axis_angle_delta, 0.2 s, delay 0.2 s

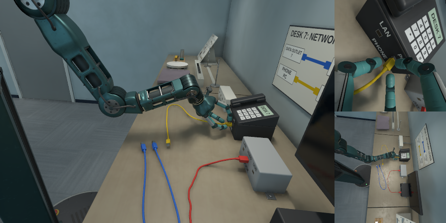R 596 -285 55, 61 -53 -59, -35 -85 40, 30, tips 0 -27 152, 17 10 152, -20 12 152. Base. Camera -3 -665 434, 55 70 -46, 80 -60 3

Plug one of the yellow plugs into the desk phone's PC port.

position: -0.8 0.8 -0.5; rotation: 0.49 0.82 -0.29 4.0; gripper: 2.1; thumb: 0.0 0.7 0.1; index: -0.2 -0.1 0.0; middle: 0.4 -0.3 0.1
base: 0.0 0.0 0.0
